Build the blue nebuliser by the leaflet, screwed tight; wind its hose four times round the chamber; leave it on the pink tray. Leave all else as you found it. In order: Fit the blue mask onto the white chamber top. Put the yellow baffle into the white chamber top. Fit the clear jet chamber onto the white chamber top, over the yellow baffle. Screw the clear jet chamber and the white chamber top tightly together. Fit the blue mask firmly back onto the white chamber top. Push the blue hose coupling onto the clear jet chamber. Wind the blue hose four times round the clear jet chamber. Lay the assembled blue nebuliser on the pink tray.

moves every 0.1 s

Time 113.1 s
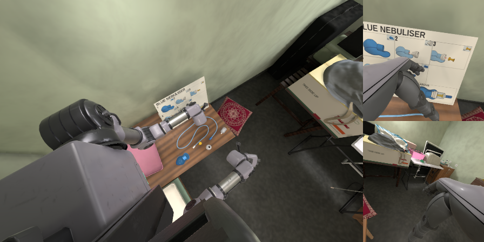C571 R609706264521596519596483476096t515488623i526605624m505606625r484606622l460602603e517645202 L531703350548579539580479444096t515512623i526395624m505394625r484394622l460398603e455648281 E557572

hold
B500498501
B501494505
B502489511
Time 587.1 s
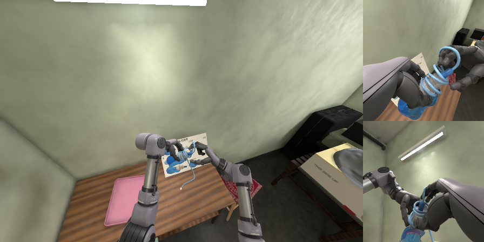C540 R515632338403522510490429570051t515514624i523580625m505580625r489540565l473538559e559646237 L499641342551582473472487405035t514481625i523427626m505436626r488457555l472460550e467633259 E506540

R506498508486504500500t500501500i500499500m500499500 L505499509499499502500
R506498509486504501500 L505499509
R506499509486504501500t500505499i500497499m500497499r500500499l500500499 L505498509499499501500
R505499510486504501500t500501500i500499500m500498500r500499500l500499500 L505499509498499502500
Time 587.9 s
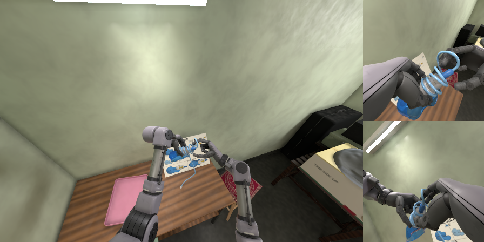C540 R519631345403523511501462593043t515518624i523576625m505577625r489540565l473537559e555646238 L503640350549583471475482405035t514481625i523427626m505436626r488457555l472460550e469626265 E506540

R503497508488504501500t500499500i500500501m500499500r500500501l500500501 L504498507t502483497i499510498
R503498506489503501500 L503499506499500501500t502480496i499511498m500510496
R502499505490503501500 L502500505499500501500t502478495i499512497m500511495
R502499505493502500500i500500499m500501500 L501499504t503475494i499513497m500512495
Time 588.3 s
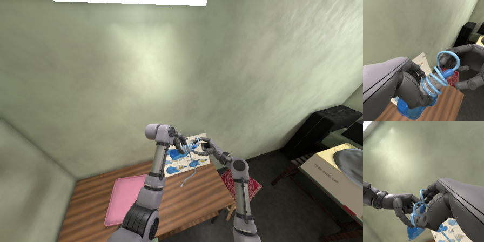C540 R520630348403523511506478597043t515518624i523576626m505576625r489540566l473537560e554644240 L504640352547583470475480405035t514481625i523427626m505436626r488457555l472460550e469622267 E506540

R501499503496501500500 L501500502t503473494i499514497m500513495
L501500501t503471492i499515496m500514494
hold
hold
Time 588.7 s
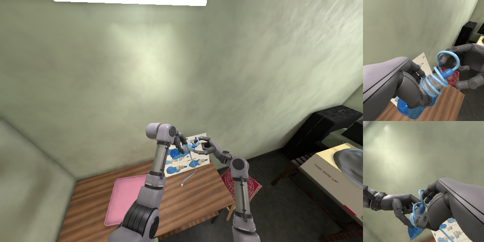C540 R521630349403523511507481598044t515518624i523576625m505577625r489540566l473537560e553644241 L505640353547583470476480405034t513481625i523428626m505436626r488457555l472460550e470622268 E506540

hold
hold
hold
hold
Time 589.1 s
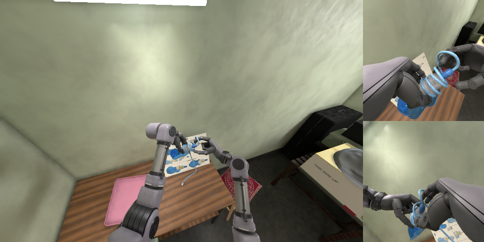C540 R521630349403523511507481598044t515518624i523576625m505577625r489540566l473537560e553644241 L505640353547583470476480405034t513480624i523428626m505436626r488457555l472460550e470622268 E506540

hold
hold
hold
hold
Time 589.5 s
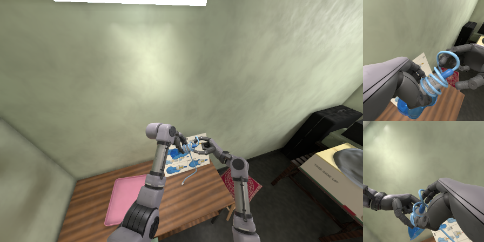C540 R521630349403523511507481598044t515518624i523576625m505577625r489540566l473537560e553644241 L505640353547583470476480405034t513480624i523428626m505436626r488457555l472460550e470622268 E506540

hold
hold
hold
hold
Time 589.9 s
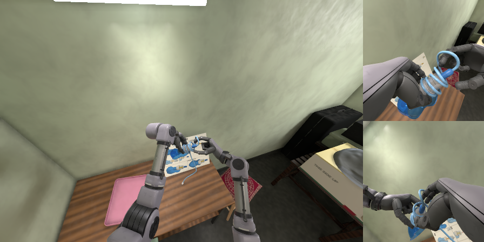C540 R521630349403523511507481598044t515518624i523576625m505577625r489540566l473537560e553644241 L505640353547583470476480405034t513480624i523428626m505436626r488457555l472460550e470622268 E506540

hold
hold
hold
hold
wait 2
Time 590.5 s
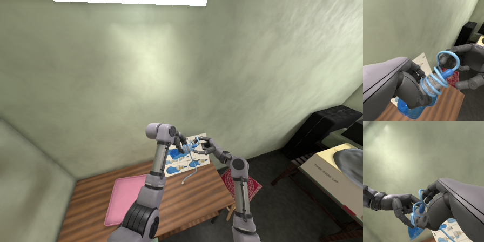C540 R521630349403523511507481598044t515518624i523576625m505577625r489540566l473537560e553644241 L505640353547583470476480405034t513480624i523428626m505436626r488457555l472460550e470622268 E506540

Rt500501500i500499500m500499500
R500500501t500504500i500496500m500495500
R500500502499500499500
R500499503499499498500i500499500m500499500r500500499l500500499
R499499503499499498500t500499500m500499500r500501500l500501500
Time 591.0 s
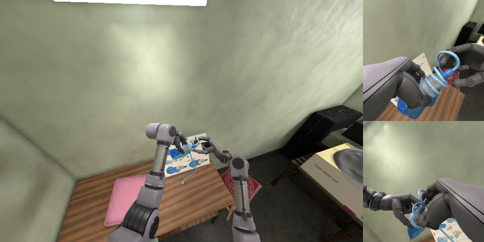C540 R521630349404525511506482598037t515521624i523573625m505572625r489540566l473537559e553643242 L505640353547583470476480405034t513480624i523428626m505436626r488457555l472460550e470622268 E506540

R500499504499499498500t500500501r500501500l500501500
R500499504499499498500t500503500i500498500m500497500r500500499l500500499
R500498504499498498500t500501500m500499500r500499500l500499500
R500499502498498498500t500504499m500498500r500499499
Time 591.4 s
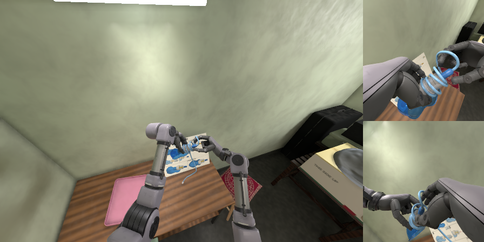C540 R521629351404527508504483598034t515522624i523572625m505571625r489540565l473538559e554641244 L505640353547583470476480405034t513480624i523428626m505436626r488457555l472460550e470622267 E506540

R500499502498498498500t500499500m500501500r500500501l500500501
R499500502499498498500
R498501501499498498500
R498502500498497499500
